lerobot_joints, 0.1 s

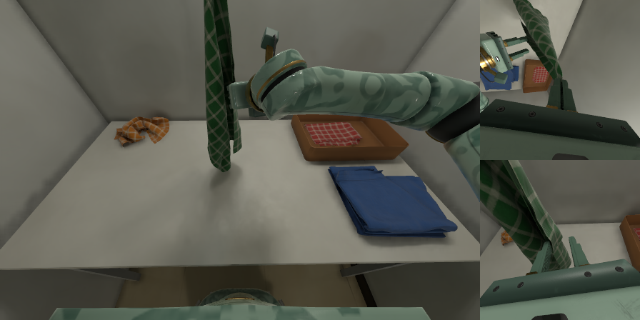R joints 100 25 -83 118 66 -98 108, 552 -11 350, 84 24 -48, 28 -96 0, 35. L joints 148 7 -109 48 158 -100 168, 578 46 600, 48 -25 -84, 88 17 45, 2. Torso joints 320. Base. Head 0 49. Camera 151 0 553, 66 0 -75, 0 -100 0
{"right_j1.pos": 100.3, "right_j2.pos": 25.4, "right_j3.pos": -82.9, "right_j4.pos": 118.0, "right_j5.pos": 65.9, "right_j6.pos": -98.0, "right_j7.pos": 108.3, "right_grip.pos": 32, "left_j1.pos": 147.9, "left_j2.pos": 7.2, "left_j3.pos": -109.2, "left_j4.pos": 47.8, "left_j5.pos": 158.0, "left_j6.pos": -99.7, "left_j7.pos": 167.9, "left_grip.pos": 2, "t1.pos": 320.0, "forward.pos": 0.0, "left.pos": 0.0, "turn_left.pos": 0.0, "pan.pos": -0.1, "tilt.pos": 48.7}

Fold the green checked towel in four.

{"right_j1.pos": 100.0, "right_j2.pos": 25.7, "right_j3.pos": -82.8, "right_j4.pos": 117.5, "right_j5.pos": 65.4, "right_j6.pos": -97.1, "right_j7.pos": 107.3, "right_grip.pos": 32, "left_j1.pos": 147.9, "left_j2.pos": 7.2, "left_j3.pos": -109.2, "left_j4.pos": 47.8, "left_j5.pos": 158.0, "left_j6.pos": -99.7, "left_j7.pos": 167.9, "left_grip.pos": 4, "t1.pos": 320.0, "forward.pos": 0.0, "left.pos": 0.0, "turn_left.pos": 0.0, "pan.pos": -0.1, "tilt.pos": 48.7}
